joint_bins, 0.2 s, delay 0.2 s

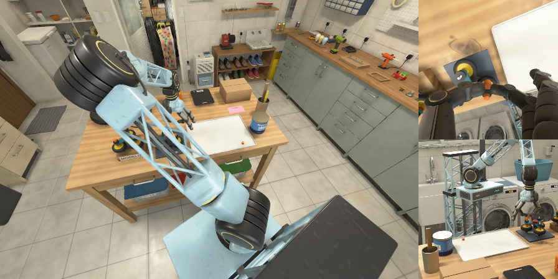R joints -33 45 -56 104 44 57 90, 704 -81 1037, -1 0 -100, -68 -73 1, 9, tips 0 -19 158, 30 95 176, 0 14 160, -30 95 176. Torso joints 565. Camera 4 160 1713, 54 -37 -76, -56 -83 0

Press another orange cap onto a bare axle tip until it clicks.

126 132 130 120 126 131 133 0 128 128 128 128 128 128 128 128 128 128 128 128 128
